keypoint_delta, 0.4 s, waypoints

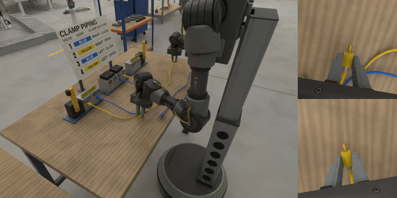R 210 672 1382, 8 98 20, 94 0 -35, 18. L -49 672 718, -10 98 -18, -87 0 49, 18. Base. Camera 1572, 0 61 79, 100 0 0

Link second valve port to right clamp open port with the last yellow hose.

R444489490493500488462501517 L440490578504499511460499515 B500500500
